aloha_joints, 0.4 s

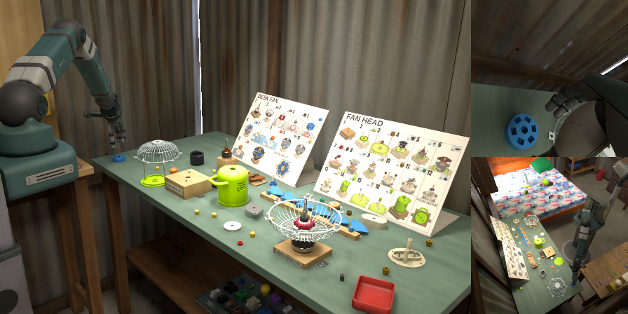R joints -39 60 79 5 0, 585 441 85, -1 -1 -100, 78 63 -1, 70, tips 15 4 124, 22 89 125, 4 89 125. Torso joints 713. Base. Camera -342 -1028 615, 71 62 -33, 66 -75 0
[-0.676, 1.039, 1.382, 0.083, -0.004, 0.73, 0.015, 0.004, 0.124, 0.022, 0.089, 0.125, 0.004, 0.089, 0.125, 0.713, 0.000, 0.000, 0.000]

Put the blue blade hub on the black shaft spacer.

[-0.685, 1.054, 1.373, 0.068, -0.001, 0.72, 0.015, 0.004, 0.124, 0.021, 0.089, 0.125, 0.004, 0.089, 0.125, 0.713, 0.000, 0.000, 0.000]
